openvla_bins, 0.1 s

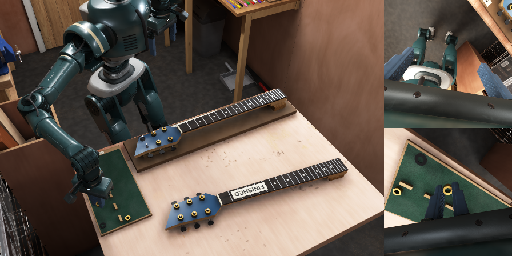R -296 235 1200, -1 69 72, -95 -23 21, 15. L -106 -307 1398, 0 70 72, -55 60 -58, 110. Base. Camera 2036, 0 -70 -72

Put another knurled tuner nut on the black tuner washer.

133 114 127 128 119 119 21 128 128 128 128 128 128 255 128 128 128
